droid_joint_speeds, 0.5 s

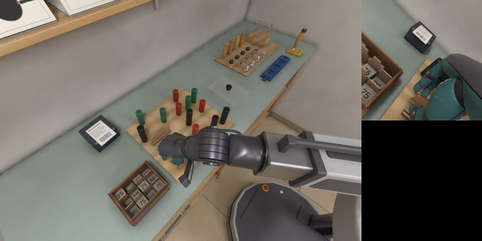R joints -34 92 64 -19 -57 33, 617 336 1002, 4 2 -100, 99 12 4, 20, tips 15 30 122, 24 65 123, 7 65 123, -8 31 78, -18 32 70. Torso joints 676. Base. Camera 438 480 1538, 39 -43 -81, -74 -67 0

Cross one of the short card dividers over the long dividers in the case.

[0.18, -0.13, -0.067, 0.02, 0.07, 0.00, 0.78, 0.000, 0.000, 0.000, 0.000, 0.000, 0.000, 0.000, 0.000, 0.000, 0.000, 0.000, 0.000, 0.000, 0.000, 0.000, 0.000, 0.000, 0.000, 0.000]
